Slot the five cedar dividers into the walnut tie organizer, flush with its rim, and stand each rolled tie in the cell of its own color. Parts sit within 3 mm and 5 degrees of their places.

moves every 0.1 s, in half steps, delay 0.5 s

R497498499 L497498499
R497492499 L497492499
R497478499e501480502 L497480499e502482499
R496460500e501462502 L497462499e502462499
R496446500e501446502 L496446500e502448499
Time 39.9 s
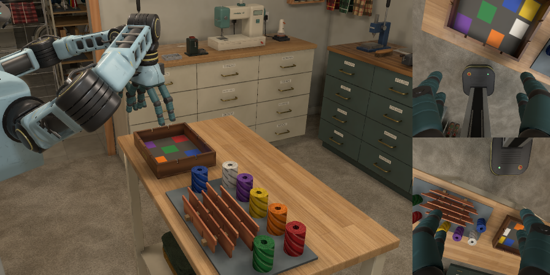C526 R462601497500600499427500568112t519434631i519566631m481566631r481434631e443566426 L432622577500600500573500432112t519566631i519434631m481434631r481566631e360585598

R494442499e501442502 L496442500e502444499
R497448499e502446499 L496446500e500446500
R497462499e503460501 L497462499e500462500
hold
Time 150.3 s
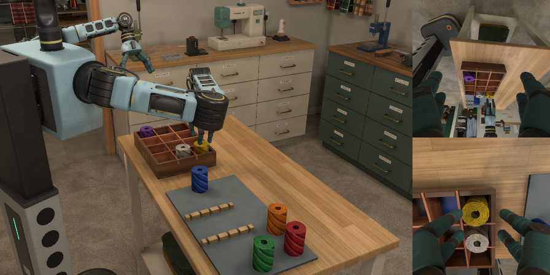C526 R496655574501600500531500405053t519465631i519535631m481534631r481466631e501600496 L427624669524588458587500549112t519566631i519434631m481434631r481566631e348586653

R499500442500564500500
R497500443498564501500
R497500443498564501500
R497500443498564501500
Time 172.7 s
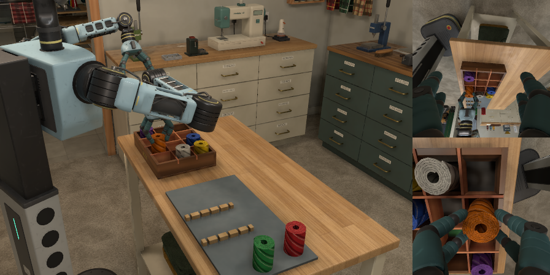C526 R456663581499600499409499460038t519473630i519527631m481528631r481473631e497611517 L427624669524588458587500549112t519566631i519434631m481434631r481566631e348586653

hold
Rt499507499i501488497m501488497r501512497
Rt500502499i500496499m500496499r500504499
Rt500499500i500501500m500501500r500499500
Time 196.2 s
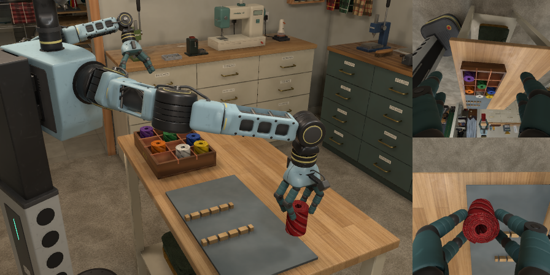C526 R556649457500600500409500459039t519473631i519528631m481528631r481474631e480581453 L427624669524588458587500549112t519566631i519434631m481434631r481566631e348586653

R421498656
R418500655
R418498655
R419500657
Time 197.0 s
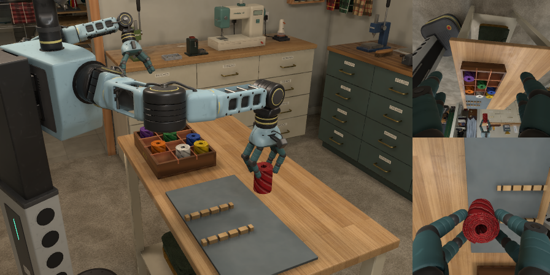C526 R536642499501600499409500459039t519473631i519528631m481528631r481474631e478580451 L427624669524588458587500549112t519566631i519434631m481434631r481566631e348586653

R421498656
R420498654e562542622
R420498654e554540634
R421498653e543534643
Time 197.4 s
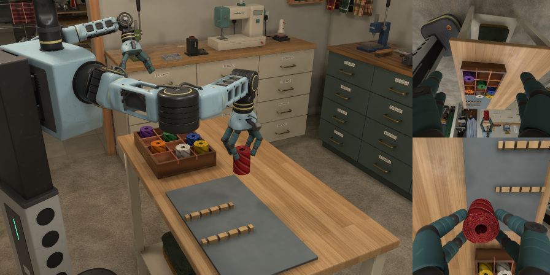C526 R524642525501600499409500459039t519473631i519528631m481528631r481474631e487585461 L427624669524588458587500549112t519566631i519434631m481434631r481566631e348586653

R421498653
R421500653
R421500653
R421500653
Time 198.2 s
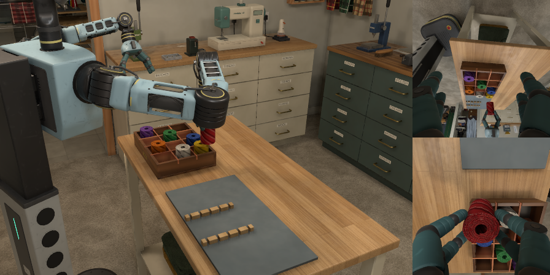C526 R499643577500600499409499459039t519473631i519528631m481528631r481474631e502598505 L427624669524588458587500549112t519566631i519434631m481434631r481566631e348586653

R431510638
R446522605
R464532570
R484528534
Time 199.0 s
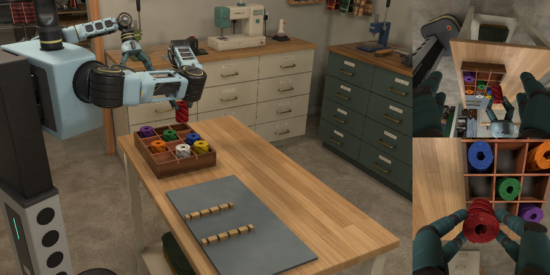C526 R475645625500600498409499459039t519473631i519528631m481528631r481474631e483597551 L426624669524588458587500549112t519566631i519434631m481434631r481566631e348586653

Ri501483495m501483495r501515496
Ri501483495m501483495r501515496
Ri501483495m501483495r501515496
Ri501483496m501483496r501515496
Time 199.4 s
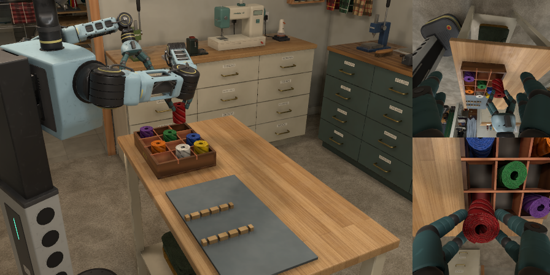C526 R474648628500600499409500459039t519473631i519528631m481528631r481474631e481598552 L427624669524588458587500549112t519566631i519434631m481434631r481566631e348586653

Ri501483496m501483496r501515496
R501498494i501483496m501483496r501516496
R503498493i501483496m501483496r501515496
Ri501483495m501483495r501515496
Ri501483495m501483495r501516496
Rt499510498i501483495m501483495r501516496
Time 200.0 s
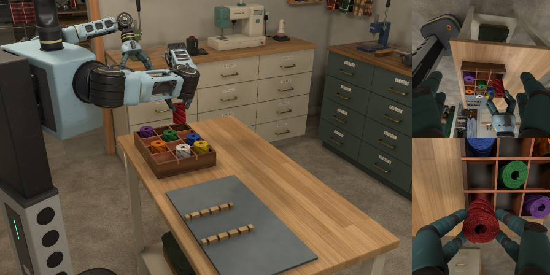C526 R474648628500600500409500459039t519473631i519528631m481528631r481473631e481598552 L426624669524588458587500549112t519566631i519434631m481434631r481566631e348586653

Ri501483496m501483496r502516496
Ri502483496m502484496r502516496
R500502496i502484496m502484496r502516496
R500520496i502484496m502483496r502516496
R500544496i502483496m502483496r502516496
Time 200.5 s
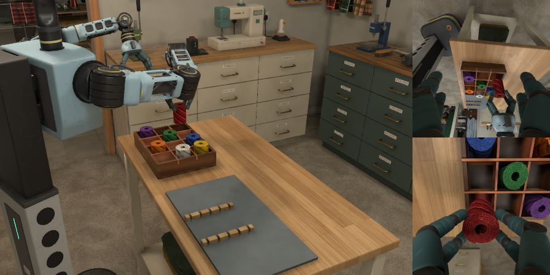C526 R474648628500600500409500459039t518472631i519527631m481528631r481473631e482598552 L426624669524588458587500549112t519566631i519434631m481434631r481566631e348586653

R500566496i502483495m502483495r502516495
R500578496i502483495m502483495r502516495
R501574497i502483495m502483495r502516495
R501562497i502484496m502483496r502515496
R501546497i502484496m502483496r502516496
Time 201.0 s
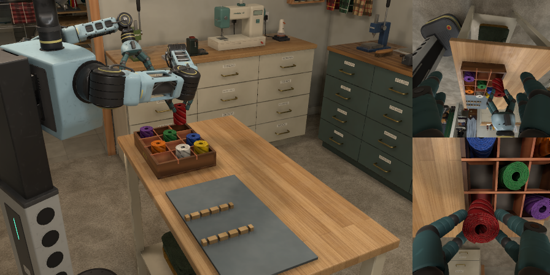C526 R474651628500600500409500459039t518472631i519527631m481528631r481473631e482599552 L426624669524588458587500549112t519566631i519434631m481434631r481566631e348586653

R500532496i502484496m502483496r502516496
R500518496i502483495m501483495r502515496
Ri502483495m501483495r502516496
Ri501484495m501483495r502516496
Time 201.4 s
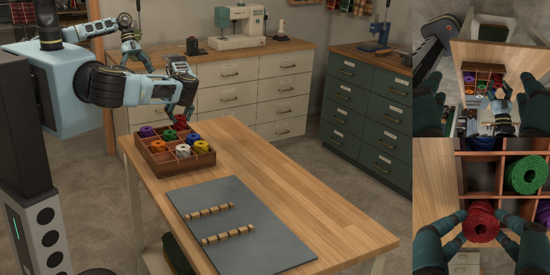C526 R474663628500600499409500459039t518472631i519527631m481528631r481473631e480604552 L426624669524588458587500549112t519566631i519434631m481434631r481566631e348586653

Ri501484496m501484496r501516496
Ri501484496m501484496r501516496
Rt500510498i501485496m501484496r501515496
Rt500505499i501492498m501492498r501507498
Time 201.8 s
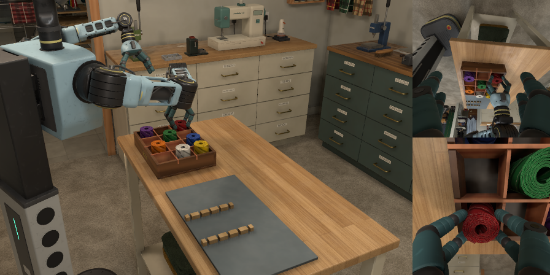C526 R474668628500600499409500459039t518472631i519527631m481528631r481473631e479606552 L426624669524588458587500549112t519566631i519434631m481434631r481566631e348586653

Rt500499500i500501500m500501500r500499500
Rt500498500i500502500m500502500r500498500
Rt500496500i500504500m500504500r500496500
Rt500494500i500506500m500506500r500493500
Ri500506500m500506500r500493500
Rt500497500i500504500m500503500r500496500
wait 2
R501478497t500493500i500507500m500507500r500493500
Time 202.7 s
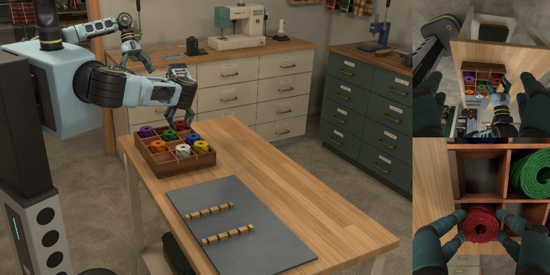C526 R474668628500600500409500459045t519469631i519530631m481531631r481470631e479606552 L426624669524588458587500549112t519566631i519434631m481434631r481566631e348586653

R501454497t500484500i500516500m500516500r500484500
R501420494t500486500
R502396492
R508382479
R515378464
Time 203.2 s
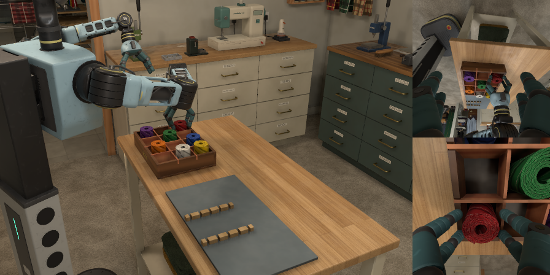C526 R474668628500600499409500459054t519465631i519535631m481535631r481465631e479606552 L426624669524588458587500549112t519566631i519434631m481434631r481566631e348586653

R523386446
R528396435
R526418436
R523440446
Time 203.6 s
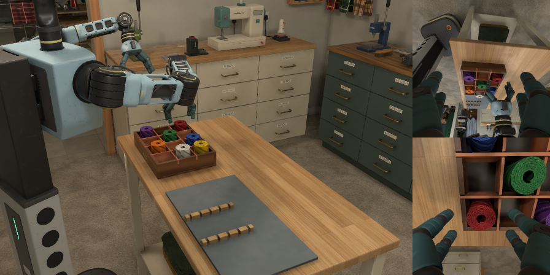C526 R474655627500600500409500459083t519450631i519549631m481549631r481450631e483600551 L426624669524588458587500549112t519566631i519434631m481434631r481566631e348586653

R514464465e517482478
Re508484490
hold
hold
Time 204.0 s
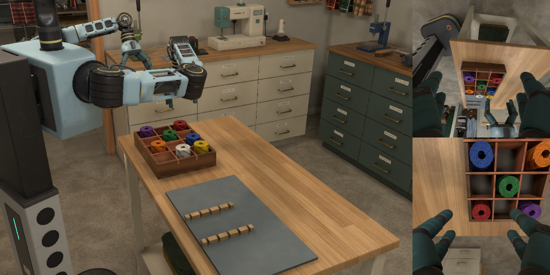C526 R478636619500600500409501459084t519450631i519550631m481550631r481450631e490594543 L426624669524588458587500549112t519566631i519434631m481434631r481566631e348586653

hold
hold
hold
hold
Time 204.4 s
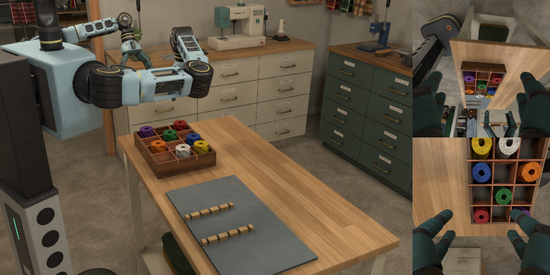C526 R480630614500600500409500459084t519450631i519550631m481550631r481450631e492591540 L426624669524588458587500549112t519566631i519434631m481434631r481566631e348587653

R501500497
hold
hold
hold
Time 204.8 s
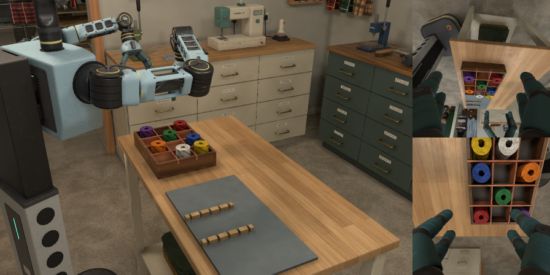C526 R480630614500600500409500459084t519450631i519550631m481550631r481450631e492591540 L426624669524588458587500549112t519566631i519434631m481434631r481566631e348587653

hold
hold
hold
hold
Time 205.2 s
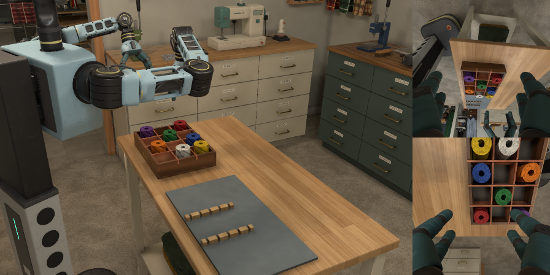C526 R480630614500600500409500459084t519450631i519550631m481550631r481450631e492591540 L426624669524588458587500549112t519566631i519434631m481434631r481566631e348587653

hold
hold
hold
hold
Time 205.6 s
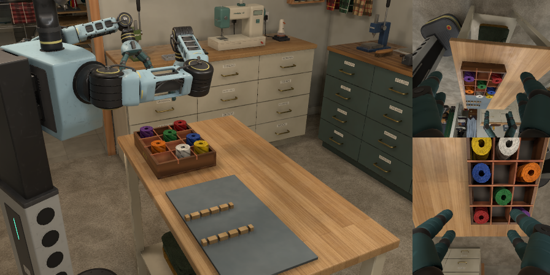C526 R480630614500600500409500459084t519450631i519550631m481550631r481450631e492591540 L426624669524588458587500549112t519566631i519434631m481434631r481566631e348587653

done
